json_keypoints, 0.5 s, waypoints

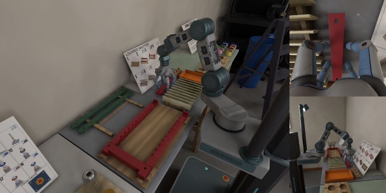R 520 -185 35, -10 0 -99, 69 -72 -7, 74, tips 0 -47 157, 46 0 157, 0 46 157, -46 0 157. Base. Camera 84 774 696, 43 -68 -59, -84 -54 1
{"arm": {"points": [532.4, -184.8, 154.4, 487.8, -150.8, 38.4, 552.3, -218.5, 31.7], "thumb": [0.0, -46.5, 157.2], "index": [46.2, 0.0, 157.3], "middle": [0.0, 46.2, 157.1], "ring": [-46.2, 0.0, 157.3]}, "base": [0.0, 0.0, 0.000]}

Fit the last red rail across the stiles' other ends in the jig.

{"arm": {"points": [531.9, -184.3, 149.0, 489.9, -152.8, 32.6, 550.0, -215.9, 26.6], "thumb": [0.0, -41.5, 157.2], "index": [40.2, 0.0, 157.3], "middle": [0.0, 41.2, 157.2], "ring": [-40.2, 0.0, 157.3]}, "base": [0.1, 0.0, -0.001]}
